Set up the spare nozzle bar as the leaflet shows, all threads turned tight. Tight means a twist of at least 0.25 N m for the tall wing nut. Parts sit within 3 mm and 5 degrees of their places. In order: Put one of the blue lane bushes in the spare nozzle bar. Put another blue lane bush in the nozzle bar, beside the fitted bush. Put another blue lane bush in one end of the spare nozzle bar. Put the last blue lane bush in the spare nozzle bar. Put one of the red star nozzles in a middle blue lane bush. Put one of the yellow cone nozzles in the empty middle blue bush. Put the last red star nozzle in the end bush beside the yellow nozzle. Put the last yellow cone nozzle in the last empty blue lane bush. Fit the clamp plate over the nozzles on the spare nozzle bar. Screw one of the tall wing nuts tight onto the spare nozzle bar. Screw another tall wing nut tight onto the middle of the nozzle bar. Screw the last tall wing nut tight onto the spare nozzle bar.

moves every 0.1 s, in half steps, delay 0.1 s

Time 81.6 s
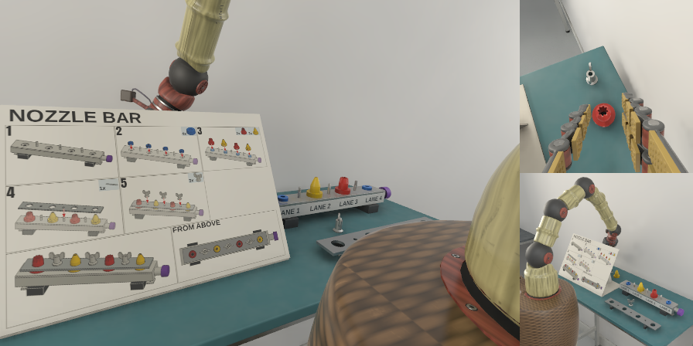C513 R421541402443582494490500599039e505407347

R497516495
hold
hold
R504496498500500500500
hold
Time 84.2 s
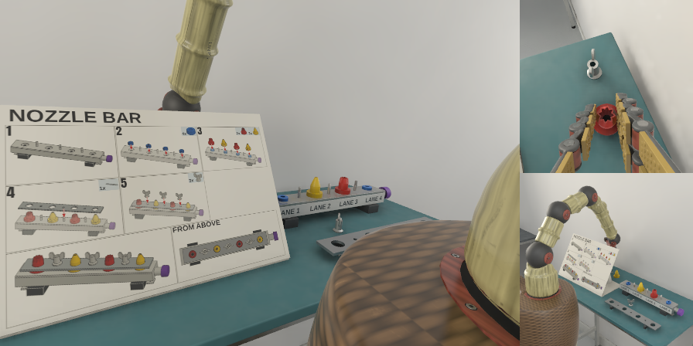C513 R418556401442581491485500599024e499419352

R504484498
R506460499
R525438507
R555432518500496500500
R584442526500494500500
R598456531500494500500
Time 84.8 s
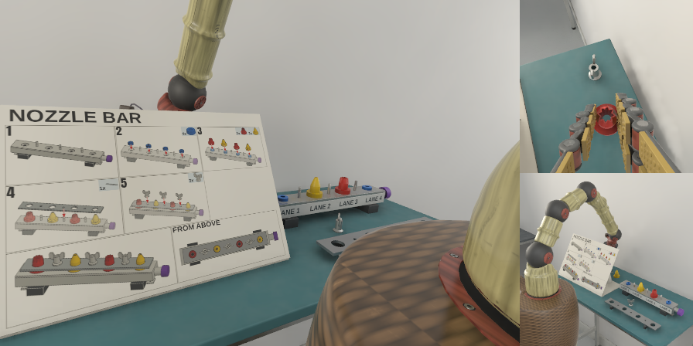C513 R423546403443581491484500599024e504412350

R604470534500494500500
R605478532498494499500
R606484530
R609490530498498499500
R611492527
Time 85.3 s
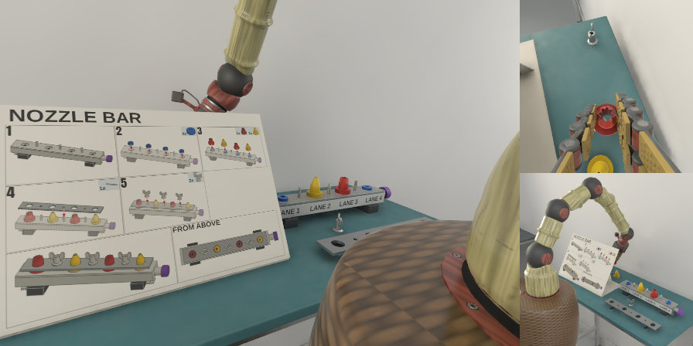C513 R449538411443581489480500598024e519405354

R611490524500500500500
R610488516500504500500
R611486509500508500500
R611482501501512498500
R612480494500516497500
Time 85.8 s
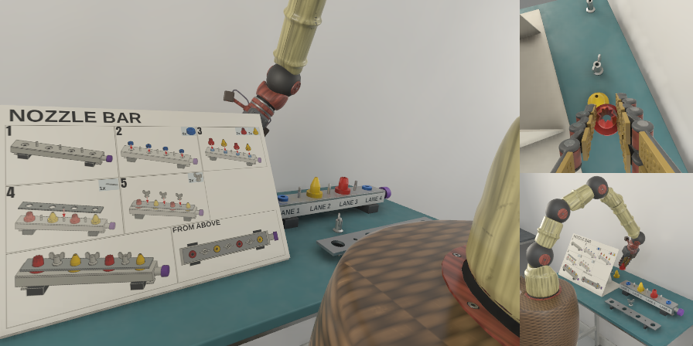C513 R477536417442581490483500598024e535402355

R611478486498522499500
R607478480498524499500
R605482476498526499500
R604490475498528499500
R587506477500524500500
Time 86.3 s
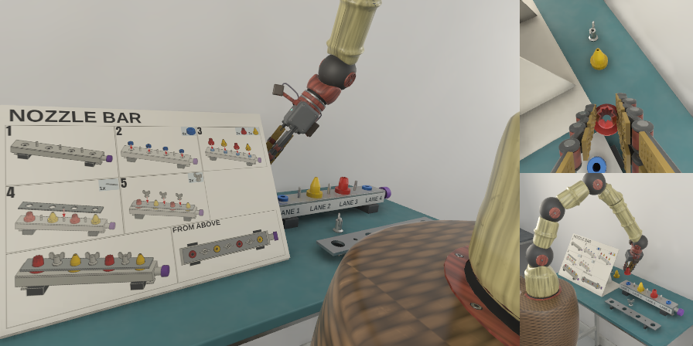C513 R506531413441581501502500600024e550393347

R558524485500518497500
R527530491500510497500
hold
hold
R498496496
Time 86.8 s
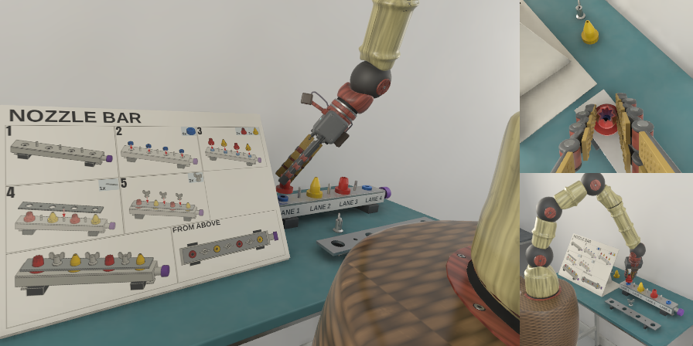C513 R519536410442581509516500599024e556393345

hold
hold
hold
hold
hold
R498502496
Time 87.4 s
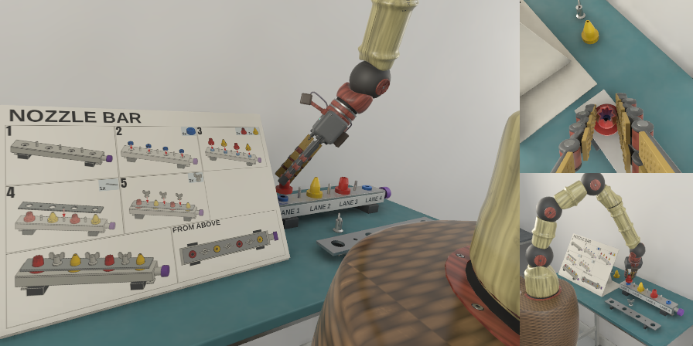C513 R519536410443581509516500599024e556393345

R498510493
R498514493
R500512497
R500510500
R500508497
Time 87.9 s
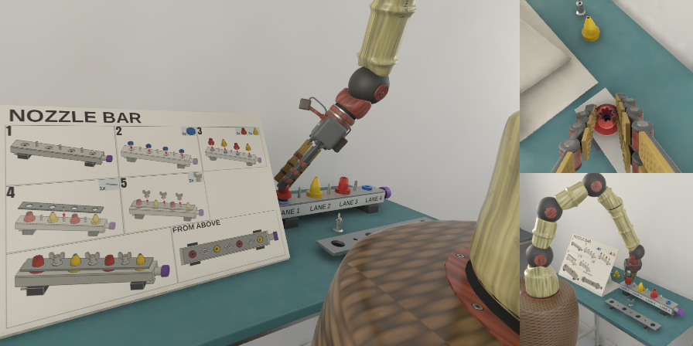C513 R518539410443581509516500599024e556395346

R500508497
R500508497
hold
hold
R500500497500500500515
hold
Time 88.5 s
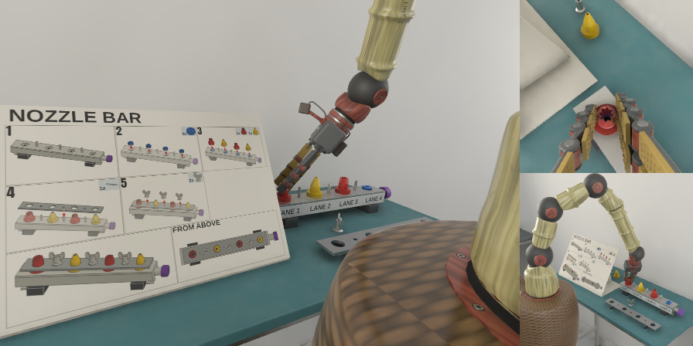C513 R518541410443581509516500599024e556396347

hold
hold
R501498498
hold
R500494497
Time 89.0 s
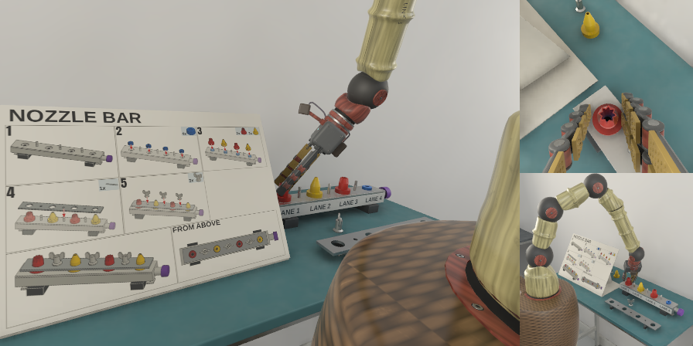C513 R518541410443581509516500599039e556396348

R500472497
R496450499
R482432504500494500500
R459432506500486500500
R431454517498478499500
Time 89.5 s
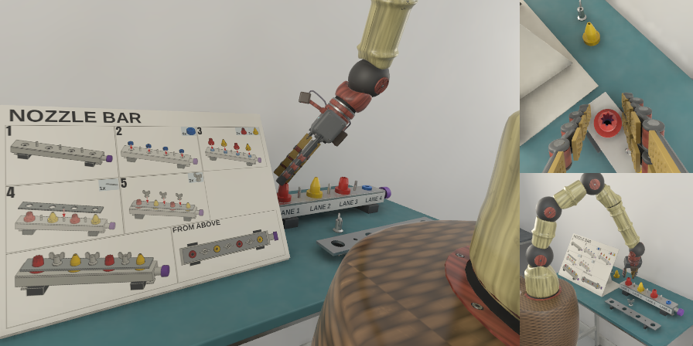C513 R517533410442581509515500599039e555392343

R409484522498470499500
R399506524500468500500
R400512523500470500500
R404514518503472500500
R403518513503476500500
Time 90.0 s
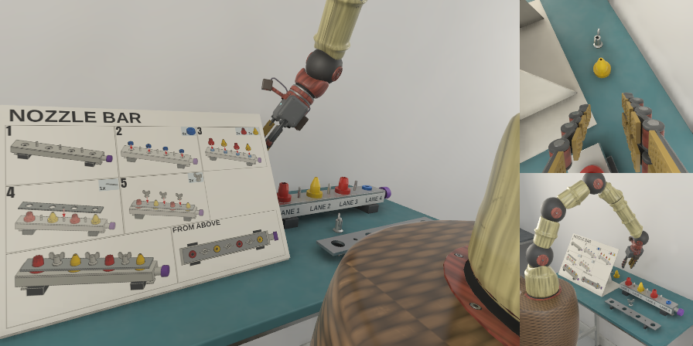C513 R495530416444582494490501599039e544395350

R403522500502482501500
R405526488500488500500
R416532471
R430536460503500500500
R458540466
